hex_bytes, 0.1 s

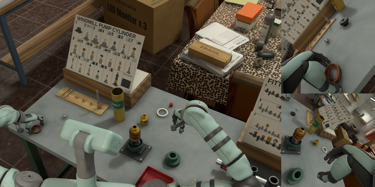R 137 973 823, 0 100 0, -26 0 97, 33, tips 13 17 104, 20 62 106, 5 62 105. L -531 1200 1014, 0 100 0, -61 0 -79, 62, tips 13 -2 105, 20 -77 105, 5 -76 105. Base. Camera 1214, -1 69 72, 100 1 0

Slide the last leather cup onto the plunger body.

8008008008008008009708008008008008008008008008008008008008008008006508007C080080084D800800840800800800800
